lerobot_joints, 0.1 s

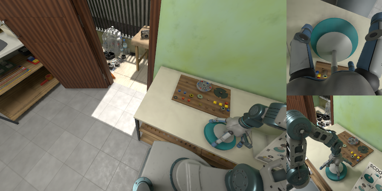R joints 74 -70 10 136 0 35 -64, 377 -177 870, 0 0 -100, 49 87 0, 160, tips 0 -91 158, 121 0 140, 0 90 158, -120 0 142. Torso joints 583. Base. Camera 5 192 1543, 51 23 -83, 41 -91 0
{"j1.pos": 73.9, "j2.pos": -70.4, "j3.pos": 9.6, "j4.pos": 135.8, "j5.pos": 0.2, "j6.pos": 34.6, "j7.pos": -64.2, "grip.pos": 100, "thumb_x.pos": 0.0, "thumb_y.pos": -91.4, "thumb_z.pos": 158.0, "index_x.pos": 121.0, "index_y.pos": 0.0, "index_z.pos": 140.5, "middle_x.pos": 0.0, "middle_y.pos": 90.4, "middle_z.pos": 158.4, "ring_x.pos": -119.6, "ring_y.pos": 0.0, "ring_z.pos": 141.8, "t1.pos": 582.5, "forward.pos": 0.0, "left.pos": 0.0, "turn_left.pos": 0.0}

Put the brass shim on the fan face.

{"j1.pos": 73.9, "j2.pos": -70.4, "j3.pos": 9.3, "j4.pos": 135.7, "j5.pos": 0.2, "j6.pos": 35.0, "j7.pos": -64.2, "grip.pos": 100, "thumb_x.pos": 0.0, "thumb_y.pos": -87.2, "thumb_z.pos": 157.6, "index_x.pos": 124.2, "index_y.pos": 0.0, "index_z.pos": 138.2, "middle_x.pos": 0.0, "middle_y.pos": 87.0, "middle_z.pos": 157.6, "ring_x.pos": -123.6, "ring_y.pos": 0.0, "ring_z.pos": 138.4, "t1.pos": 582.6, "forward.pos": 0.0, "left.pos": 0.0, "turn_left.pos": 0.0}
